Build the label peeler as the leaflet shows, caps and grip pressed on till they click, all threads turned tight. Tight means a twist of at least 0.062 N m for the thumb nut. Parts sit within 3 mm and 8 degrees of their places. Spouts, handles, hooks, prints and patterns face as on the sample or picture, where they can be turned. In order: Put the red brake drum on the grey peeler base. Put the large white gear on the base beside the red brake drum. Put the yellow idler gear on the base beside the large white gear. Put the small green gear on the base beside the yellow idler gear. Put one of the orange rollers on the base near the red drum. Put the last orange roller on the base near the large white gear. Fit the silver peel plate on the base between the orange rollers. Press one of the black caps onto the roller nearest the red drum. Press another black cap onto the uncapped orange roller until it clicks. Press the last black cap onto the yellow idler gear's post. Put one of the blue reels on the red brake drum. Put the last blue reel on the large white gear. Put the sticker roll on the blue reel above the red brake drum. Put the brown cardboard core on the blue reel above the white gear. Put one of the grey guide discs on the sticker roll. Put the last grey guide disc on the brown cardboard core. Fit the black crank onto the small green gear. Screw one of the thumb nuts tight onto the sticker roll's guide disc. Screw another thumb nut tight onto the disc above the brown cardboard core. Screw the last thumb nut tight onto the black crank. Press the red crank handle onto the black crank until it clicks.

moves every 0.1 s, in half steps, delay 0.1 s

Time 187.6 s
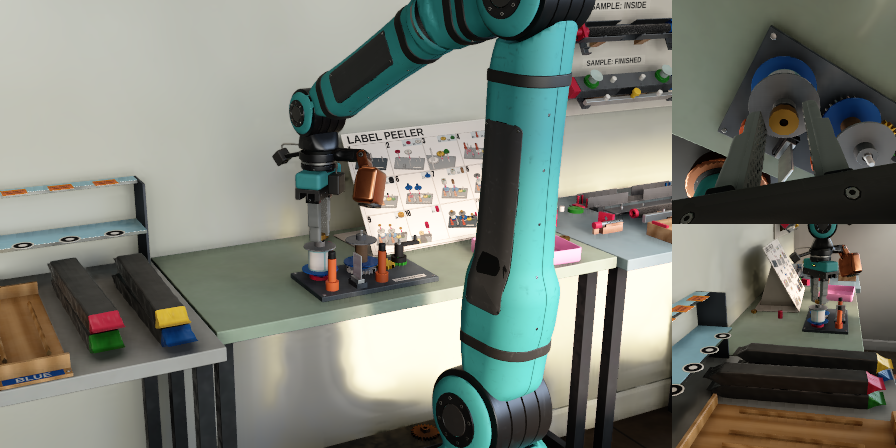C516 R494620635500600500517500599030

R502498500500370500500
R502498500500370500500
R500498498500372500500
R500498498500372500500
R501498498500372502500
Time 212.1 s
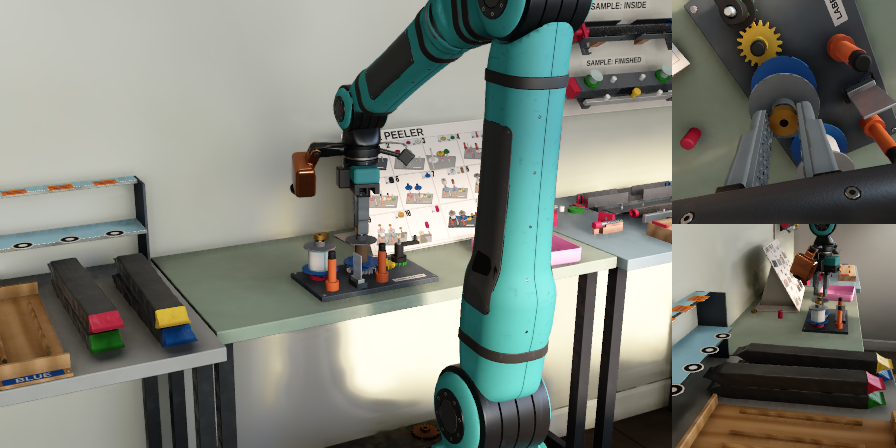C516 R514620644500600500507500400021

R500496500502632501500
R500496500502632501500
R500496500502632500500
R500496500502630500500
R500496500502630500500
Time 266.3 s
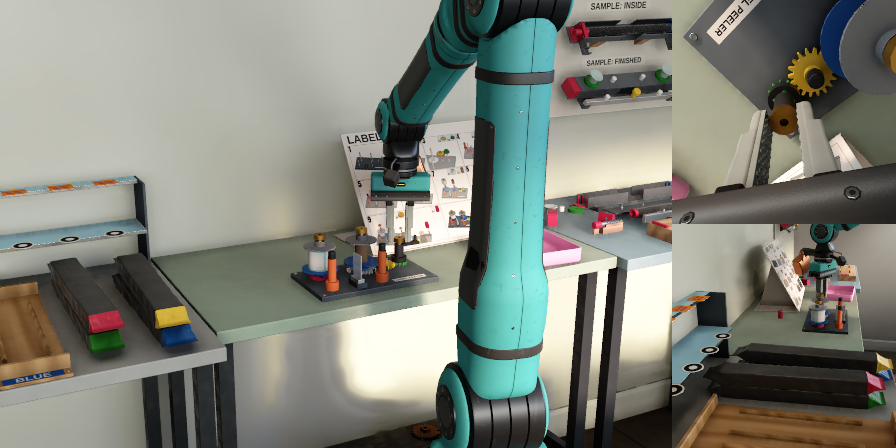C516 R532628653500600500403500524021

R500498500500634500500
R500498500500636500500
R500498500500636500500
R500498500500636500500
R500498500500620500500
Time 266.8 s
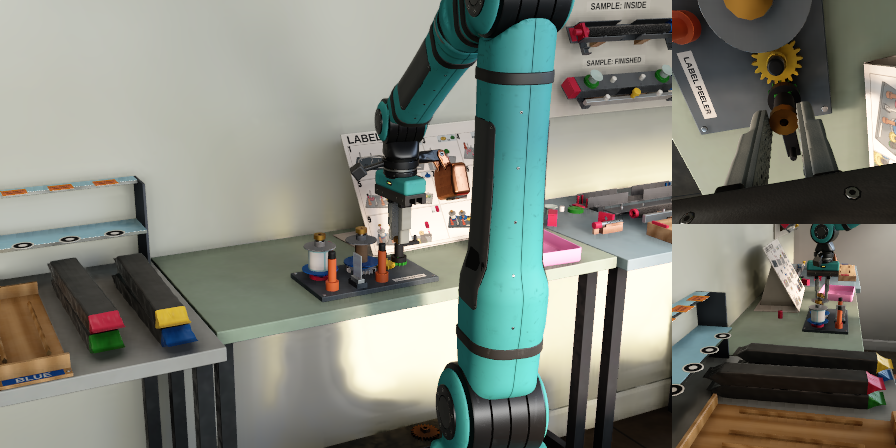C516 R532628653500600500471500596021

R500498500500596500500
R500498500500574500500
R500498500500566500500
R502498500500564500500
R502498500500564500500
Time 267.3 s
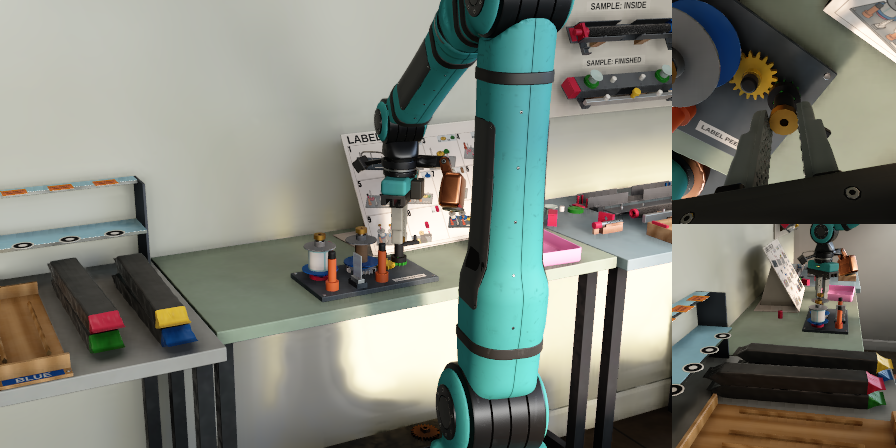C516 R532628653500600500538500593022

R502498500500550500500
R500498500502530500500
hold
hold
hold
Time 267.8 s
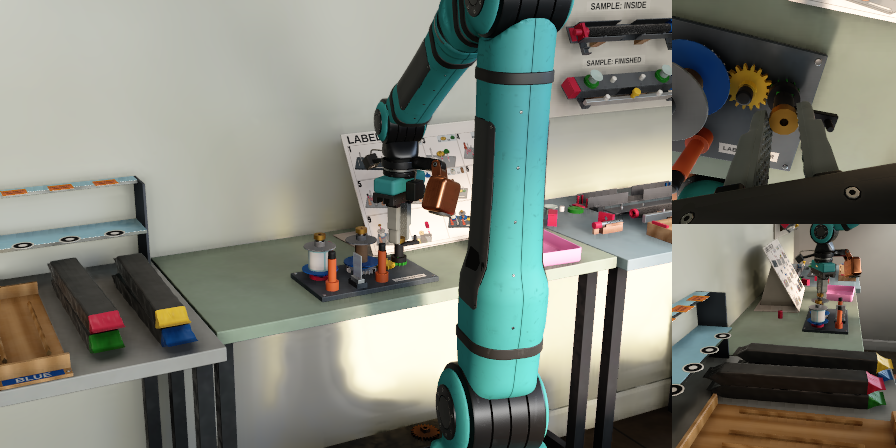C516 R532628653500600500561500579021

R500498500500500500510
R500498500500500500509
hold
hold
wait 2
R500494498
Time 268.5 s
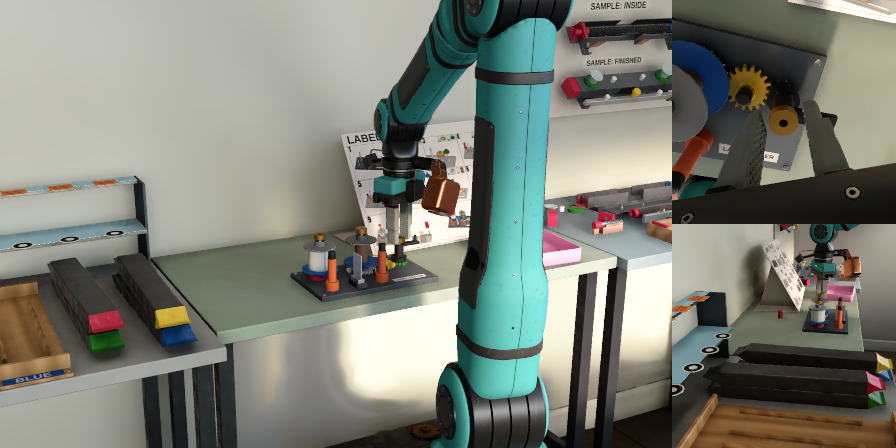C516 R532628653500600500561500579030

R498484499
R491472504500498500500
R470456518500490500500
R444446533500482500500
R420440550500474500500
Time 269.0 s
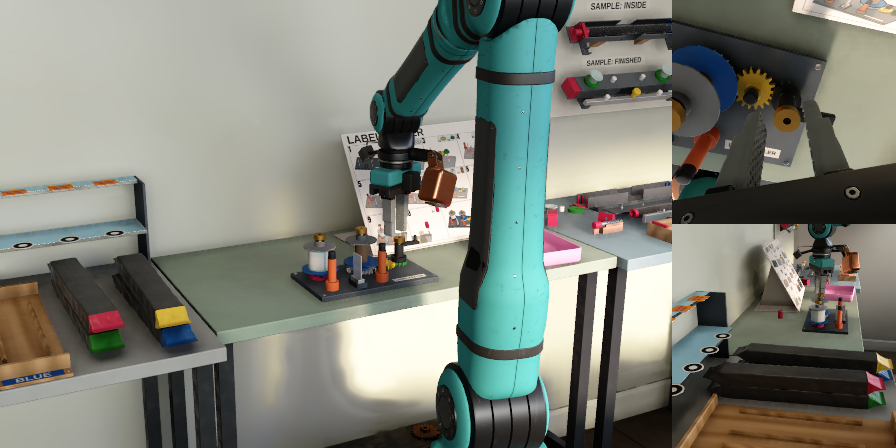C516 R528621656501600500557500582030

R403442558500468502500
R393448565500466502500
R391466565500464502500
R398502561500468500500
R415542553500472500500
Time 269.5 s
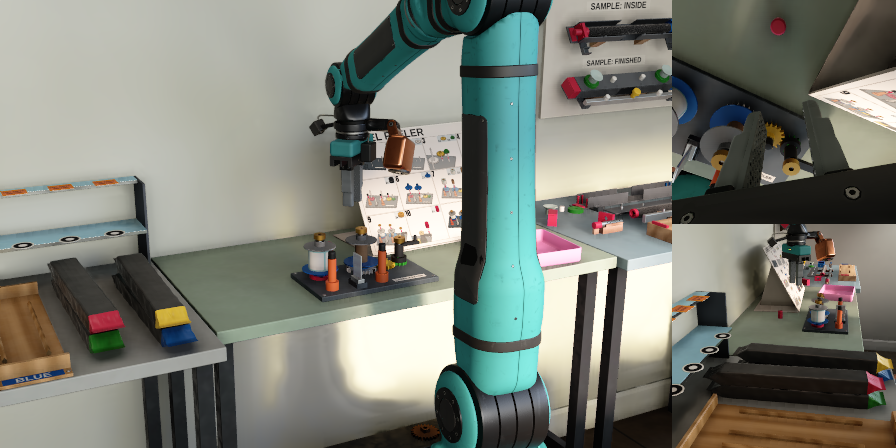C516 R506613670501600500535500594030

R443570535500482502500
R471578516500490502500
R493562504
R500542498
hold
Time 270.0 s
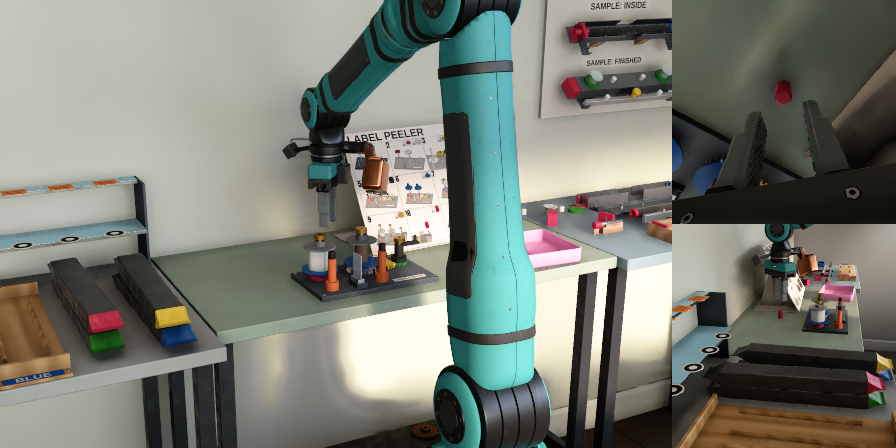C516 R498626674500600500527500596030

R501506498
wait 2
R502498500
R502500500
R502510500
R501524498
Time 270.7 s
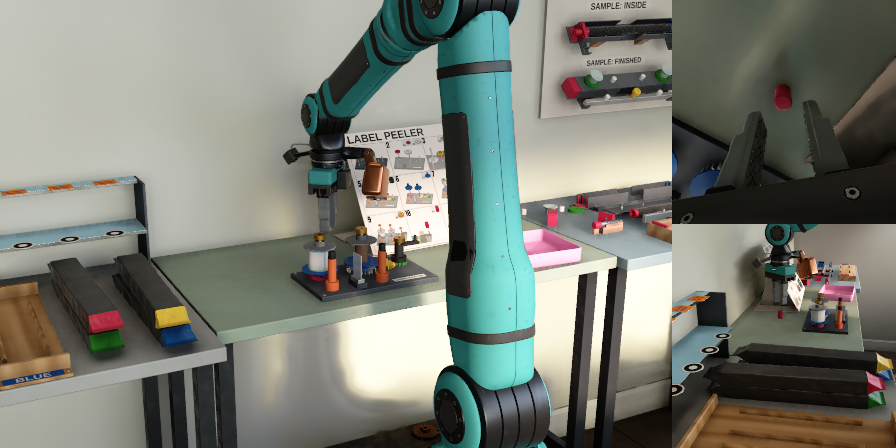C516 R498629674500600500527500596030

R501542498
R502550500
R502546500
R502532500
R501516498
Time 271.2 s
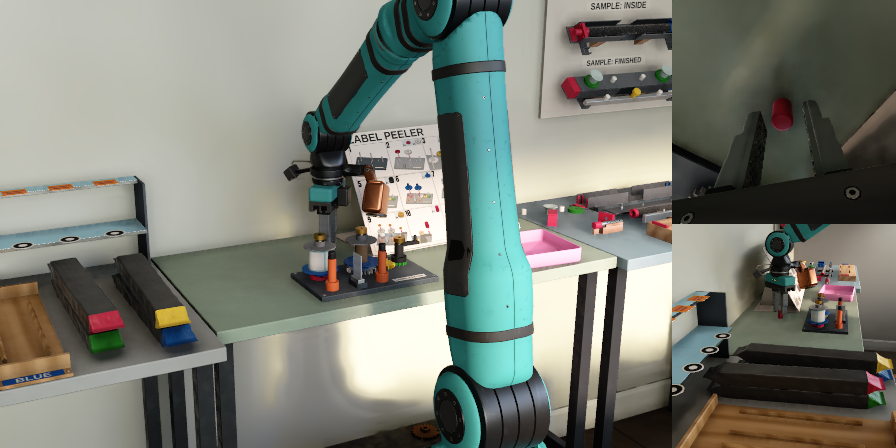C516 R498638674500600500527500596030

hold
hold
hold
R502496500502500500470
hold
hold
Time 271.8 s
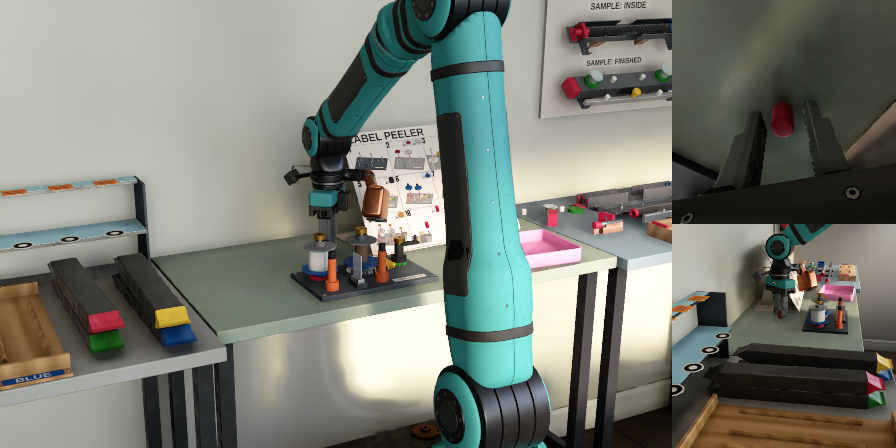C516 R498639674500600500527500596016

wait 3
R500496498
R500484498
R502468500
R504442499
R506424499500502500500
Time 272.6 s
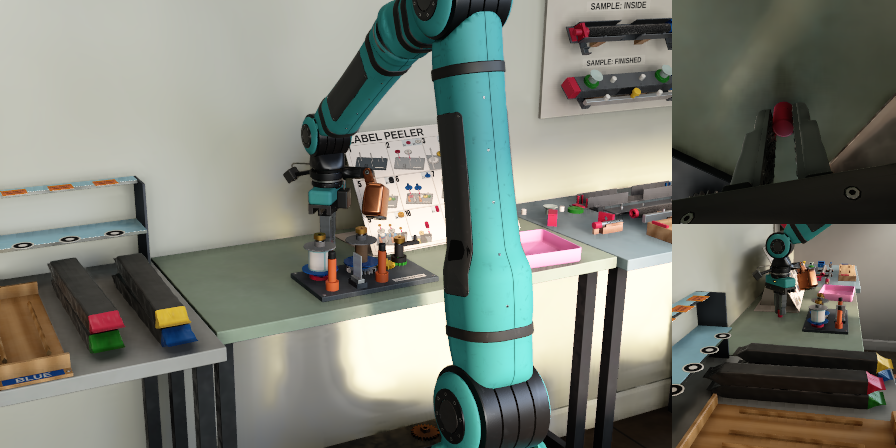C516 R498636674501600501527499596015

R511414493498506500500
R522414490500512500500
R548418479500526500500
R576426468500542500500
R604452457500558502500
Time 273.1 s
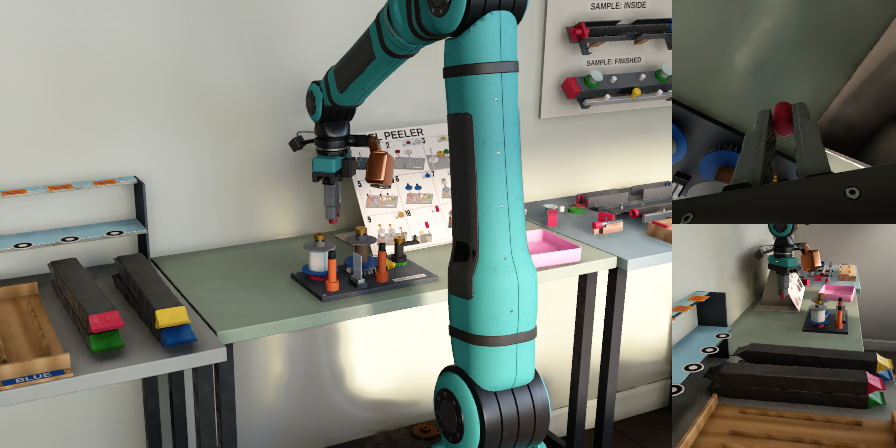C516 R502620673501600500534499594015

R621484450500568500500
R629512446500572500500
R625522447500572498500
R612526453500564500500
R593526460500554498500
